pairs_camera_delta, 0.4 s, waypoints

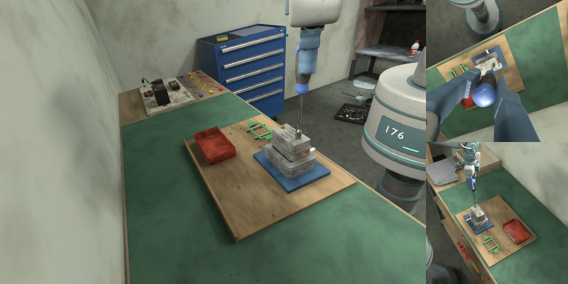R 191 -152 431, 16 80 58, -32 60 -73, 33. Base. Camera 1317, -16 -80 -57

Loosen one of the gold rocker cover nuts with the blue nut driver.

position x=+12 y=-4 z=+1 rotation rx=-8.8 ry=-41.1 rz=-29.9 grip=-16 | base forward=+0 left=+0 turn_left=+0.0
